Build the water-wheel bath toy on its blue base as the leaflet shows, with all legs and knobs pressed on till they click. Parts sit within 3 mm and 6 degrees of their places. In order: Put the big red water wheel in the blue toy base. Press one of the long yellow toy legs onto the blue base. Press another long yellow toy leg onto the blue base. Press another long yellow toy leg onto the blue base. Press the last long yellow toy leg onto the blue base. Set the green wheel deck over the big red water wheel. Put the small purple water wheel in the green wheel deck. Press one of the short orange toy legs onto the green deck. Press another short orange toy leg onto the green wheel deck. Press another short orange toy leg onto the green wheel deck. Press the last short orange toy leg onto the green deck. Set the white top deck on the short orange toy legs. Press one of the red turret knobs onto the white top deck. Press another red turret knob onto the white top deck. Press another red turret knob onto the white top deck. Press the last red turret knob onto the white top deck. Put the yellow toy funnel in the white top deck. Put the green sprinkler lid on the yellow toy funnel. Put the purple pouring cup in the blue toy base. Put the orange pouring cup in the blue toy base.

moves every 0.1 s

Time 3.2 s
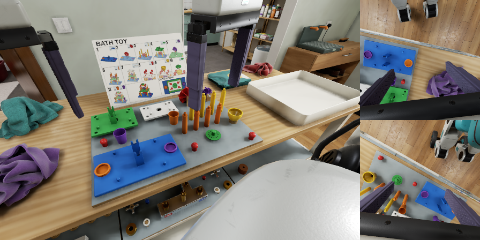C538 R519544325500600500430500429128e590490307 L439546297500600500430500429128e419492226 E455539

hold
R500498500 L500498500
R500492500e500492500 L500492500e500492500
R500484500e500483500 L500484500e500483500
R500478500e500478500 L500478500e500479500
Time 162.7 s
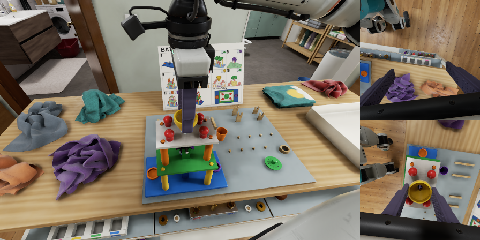C543 R503567319500600500487500599055e577512320 L398545253500600500409500458128e376511190 E476543

R500507500
R500507500
R500506500
R500504500
hold
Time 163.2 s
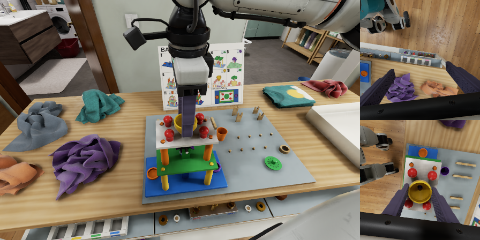C543 R503570319500600500487500599055e577513320 L398545253500600500409500458128e376511190 E476543

hold
R500500500500500500513
hold
hold
hold
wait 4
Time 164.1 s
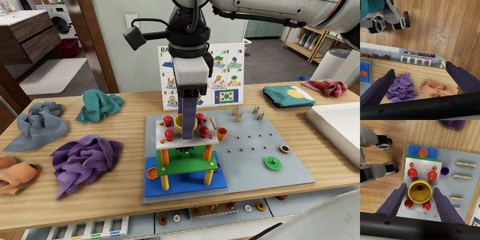C543 R503570319500600500487500599068e577513320 L398545253500600500409500458128e376511190 E476543

R500485500
R503472501e501486494
R513476502
R525488503500500500462
R536503505
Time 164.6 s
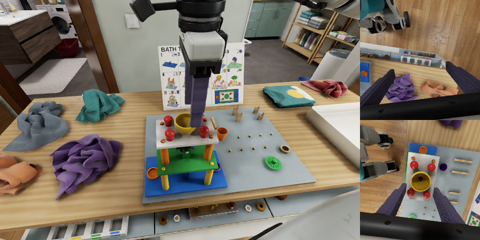C543 R508561320500600500487500599068e582510317 L398545253500600500409500458128e376511190 E476543

R543515507
R545521506
R543524505
R541527503
R540529502
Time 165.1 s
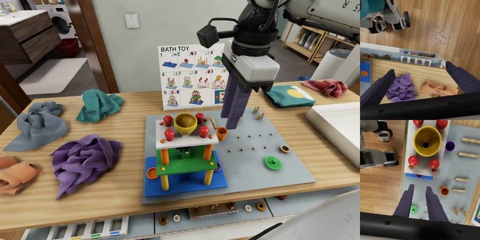C543 R530571323499600500487500599030e604522309 L398545253500600500409500458128e376511190 E476543

R539531502
R538532502
R538533501
R538533501
R537532502501499499500
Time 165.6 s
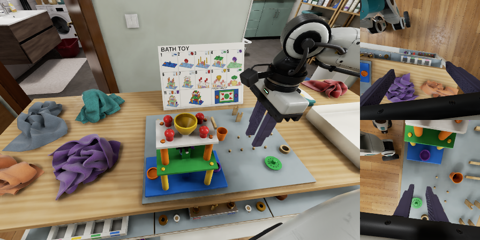C543 R551589324499600500487500599030e621535293 L398545253500600500409500458128e376511190 E476543

R537531504
R538531504
R539531505
R537530506e510509473
R533529506e506508479
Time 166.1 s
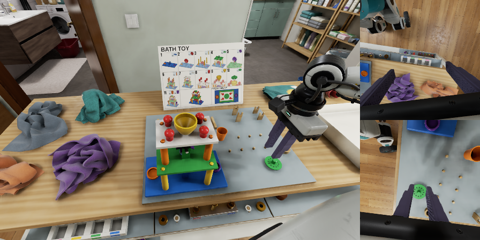C543 R575608327500600500486500599030e630540276 L398544253500600500409500458128e376511190 E476543

R524525504
R514520502
R507512501
hold
hold
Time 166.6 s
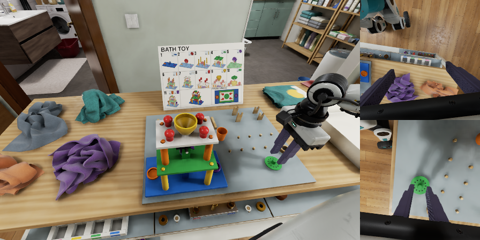C543 R582617328500600500486500599030e632542272 L398545253500600500409500458128e376511190 E476543

hold
R499509500
R499517500
R500517500
R500513500499500500500
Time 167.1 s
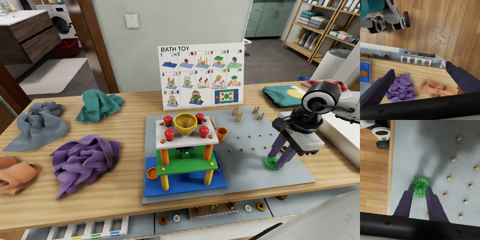C543 R582624328500600500486500599030e631541273 L398545253500600500409500458128e376511190 E476543

R500507500
R500502500
hold
R500500500501500500470
hold
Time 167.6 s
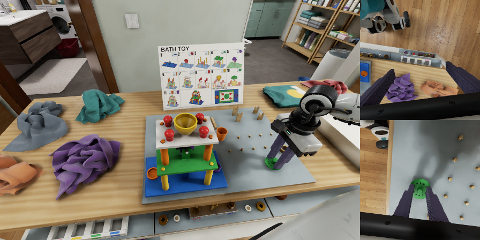C543 R582625328500600500486500599030e631541274 L398545253500600500409500458128e376511190 E476543

hold
hold
hold
hold
hold
hold
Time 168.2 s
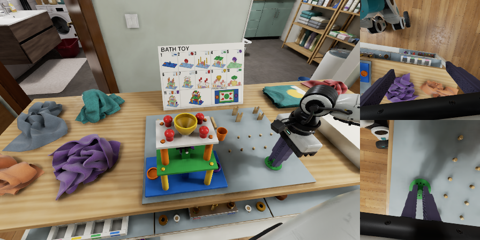C543 R582625328500600500486500599013e631541273 L398545253500600500409500458128e376511190 E476543

R497484500
R493468500
R482461498
R471461497
R465463497499500500500
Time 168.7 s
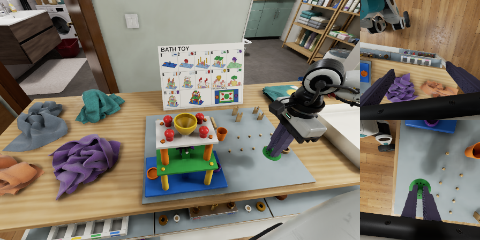C543 R572607327500600501486499599013e630540277 L398545253500600500409500458128e376511190 E476543

R462465496
R460466495
R460467495
R460467496e477483534
R460467496e474478533
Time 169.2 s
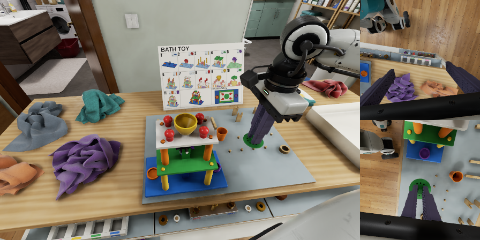C543 R550588324500600500486500599013e620534295 L398545253500600500409500458128e376511190 E476543

R460467496
R460467496
R460467496
R461467496
R460467496
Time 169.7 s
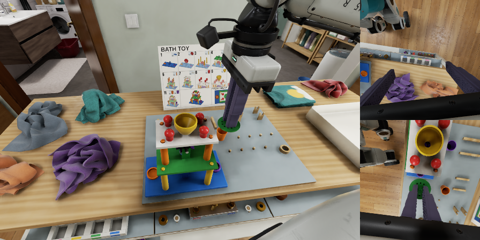C543 R528569322500600500486500599013e602520310 L398545253500600500409500458128e376511190 E476543

R460467496e463472515
R459468496
R459471496
R462483496
R468497497
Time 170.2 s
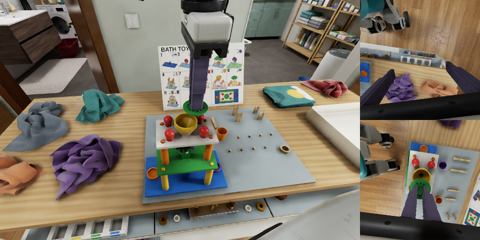C543 R506555319501600500486500599013e580507317 L398545253500600500409500458128e376511190 E476543

R481511499
R492519500
R498514500
hold
hold
hold
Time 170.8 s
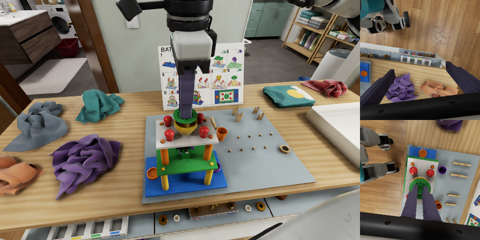C543 R502561319500600500486500599013e576509319 L398545253500600500409500458128e376511190 E476543

R501502500
R501504500
R500506499
R500507499
R500507500
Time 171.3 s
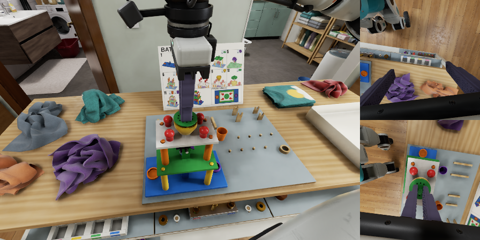C543 R503563319500600500486500599013e576510319 L398545253500600500409500458128e376511190 E476543

R500507501
hold
R500501500
hold
hold
R500501500500500500511
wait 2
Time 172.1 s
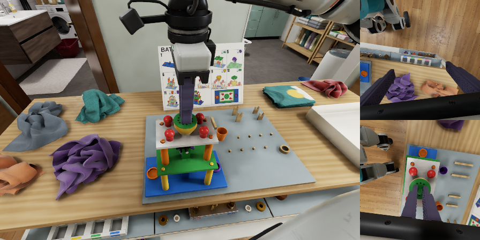C543 R503565319500600500486500599013e576511319 L398545253500600500409500458128e376511190 E476543

hold
hold
hold
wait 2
R500484500500499501500e501491496
R500471502499498502500
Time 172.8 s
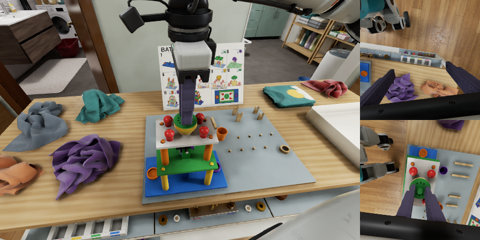C543 R503562319499600500486500599024e577509318 L398545253500600500409500458128e376511189 E476543

R500476510499497503500
R500490520499495503500
R500507530499493504500
R499521535499492506500
R499530536499491507500
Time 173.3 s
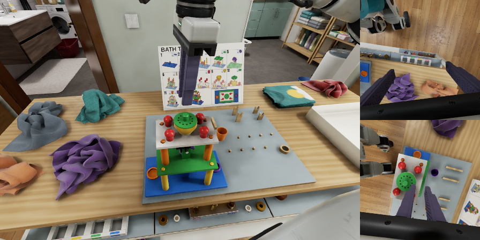C543 R502560331492600497475501597024e579513319 L398545253500600500409500458128e376511190 E476543

R500533536499491507500
R498536533498491507500
R496538529498490507534
R495541523498490506500e500520504
R493544517498491506500e498520504
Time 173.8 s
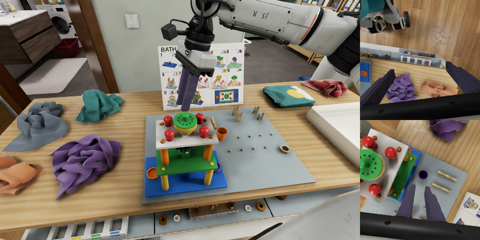C543 R501579347481598490459501591024e580526322 L398545253500600500409500458128e376511190 E476543

R489546509498491506500e496522504
R487547502497491506500
R486545495497491506500
R486541491497492506500
R488532491498494505500
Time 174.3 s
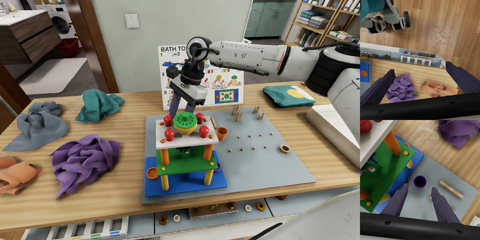C543 R495604349473594480443501582058e577539324 L398545253500600500409500458128e376511190 E476543

R491523493499496503500
R496512496499497502500
R499504499
hold
hold
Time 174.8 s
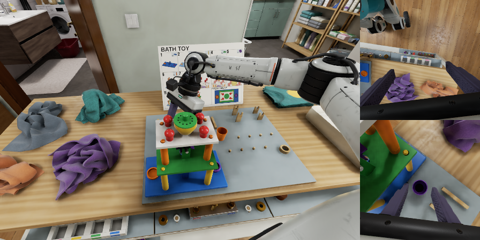C543 R492613346470592476438500579058e576543325 L398545253500600500409500458128e376511190 E476543

R497508498
R495516496501501499500
R495517496
R495513496
R497507498
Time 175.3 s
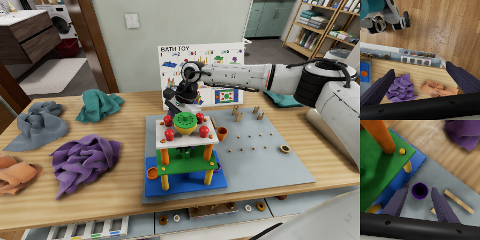C543 R489619345471593477439500579058e574545325 L398545253500600500409500458128e376511190 E476543

R499502499
hold
R500500500500500500460
R500500500500500500460
R500500500500500500460
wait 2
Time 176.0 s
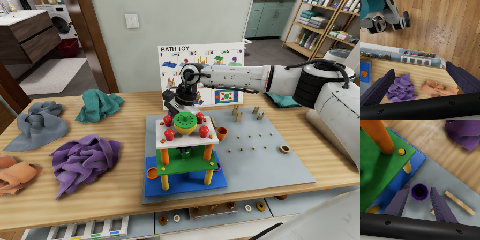C543 R489620345471593477439500579042e574546325 L398545253500600500409500458128e376511190 E476543

R500500500500500500460
R500500500500500500490
R500500500500500500490
R500500500500500500490
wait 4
R502489501500501500500
R506479504500502500500
R517481511500505500500
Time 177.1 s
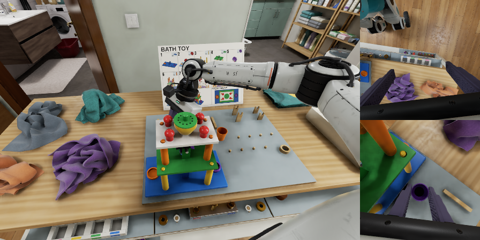C543 R490617345470593478440500580041e576544324 L398545253500600500409500458128e376511190 E476543

R530490518500508500500
R538496521500509501500e528493491
R543498517500510500500e531496488
R544497503500511500500e539498482
R544497488500511500500e545495476
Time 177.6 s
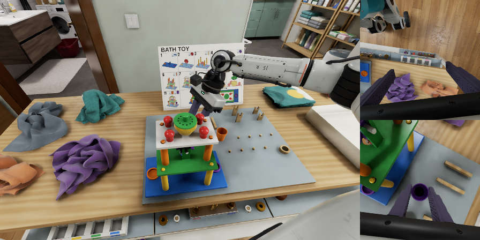C543 R511612353466593484456500590041e593542318 L398545253500600500409500458128e376511189 E476543

R540496476500511500500
R534495467499510500500
R527494461499510500500
R520494458499510500500
R510495457499510500500
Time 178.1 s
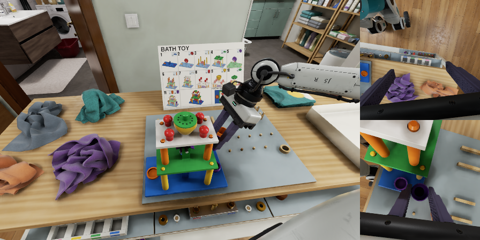C543 R529609335463593492476499597041e616539300 L398544253500600500409500458128e376511190 E476543

R501498460499509500500
R496506473499506499500
R493512487499503500500
R495510495
hold
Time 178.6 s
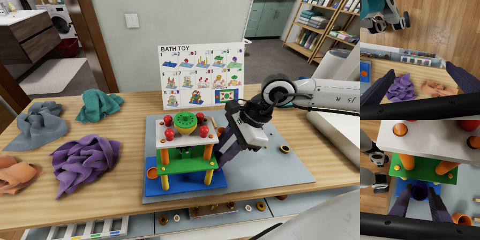C543 R528612322463593495486500599041e620540294 L398545253500600500409500458128e376511190 E476543

R500500500500500500500
hold
hold
R500502500
R500504500
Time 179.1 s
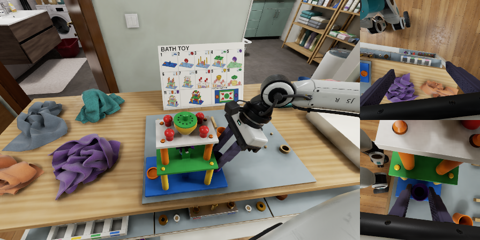C543 R528612322463593495486500599041e620540295 L398544253500600500409500458128e376511190 E476543

R500507500
R500508500
R500508500
R500507500
R500504500
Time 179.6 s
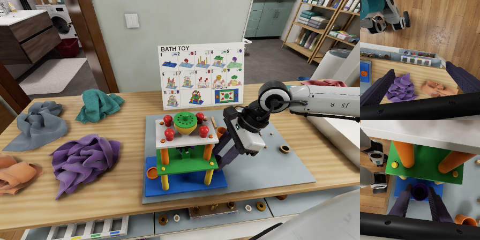C543 R527616322463593495486500599041e620540295 L398544253500600500409500458128e376511190 E476543

hold
hold
R500501500500501500513
hold
hold
hold
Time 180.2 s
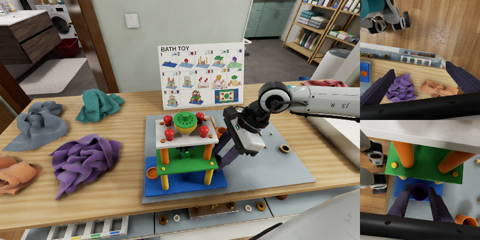C543 R528616322463593495487500599053e620540295 L398545253500600500409500458128e376511190 E476543

hold
hold
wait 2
R506486501500500498500
R512474504500501496500
R513478514501503491500
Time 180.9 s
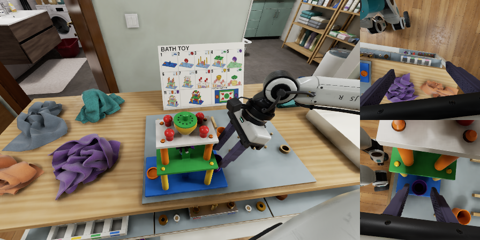C543 R531609324467594496488500599054e621539294 L398544253500600500409500458128e376511190 E476543

R512489524501505486500
R511497529501505484500e477495529
R512501529501506483500e475494529
R514503528501506483500e475496525
R515504528501505483504e474497523
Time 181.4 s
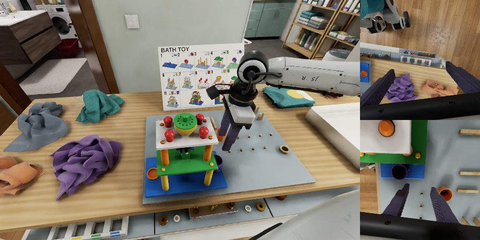C543 R538609339497600499498500600054e609538307 L398545253500600500409500458128e376511190 E476543

R513504529500505483500e471495523
R510503529500506483500e467497524
R502502528500506483500
R496503526499505484500
R494506522499504485500
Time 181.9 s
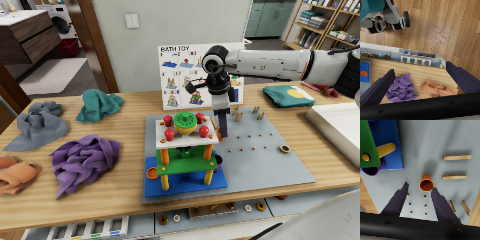C543 R540610355528596496509501600058e589536320 L398545253500600500409500458128e376511190 E476543

R495508516500504487500
R497506508500503492500
hold
hold
hold
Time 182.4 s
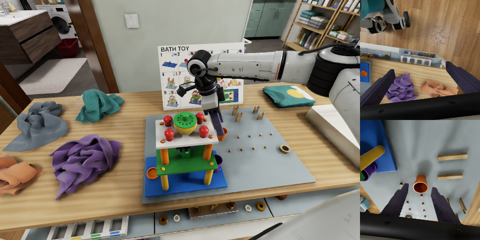C543 R539612358537593495513500599058e577537324 L398545253500600500409500458128e376511190 E476543

R503509500
R507517500501499500500
R508517500
R506513500
R503507500
